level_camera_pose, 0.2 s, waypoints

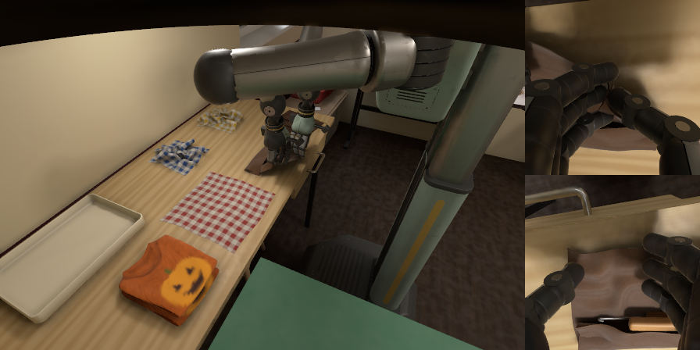R 152 633 920, -1 100 1, -51 0 -86, 50, tips 0 -34 145, 23 33 147, 0 34 147, -23 33 147. L 59 610 811, 12 98 14, -57 18 -80, 0, tips 0 5 142, 23 -4 144, 0 -12 147, -23 -5 145. Base. Camera 1446, 0 64 77, 100 -1 0
R538658480499600501449500414050t500500500i500500500m500500500r500500500 L515653453512598514443518420000t500500500i500500500m500500500r500500500 B500500500

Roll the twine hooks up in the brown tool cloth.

R538659480499600500449500414052t500499500i500501500m500501500r500501500 L515653453512598514443518420001t500496498i500499500m500507498r500499500
